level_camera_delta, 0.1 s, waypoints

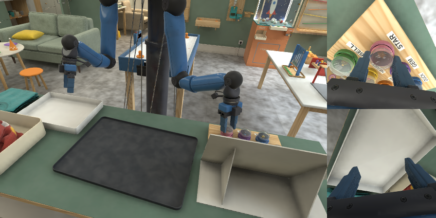R -465 491 919, -12 95 -29, 54 -18 -82, 94. L 320 557 720, 8 98 -16, 89 0 45, 47. Base. Camera 625, 2 55 84, 100 -4 0

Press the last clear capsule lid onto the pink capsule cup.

R500499500500500499500 L500500500501501500510 B500500500
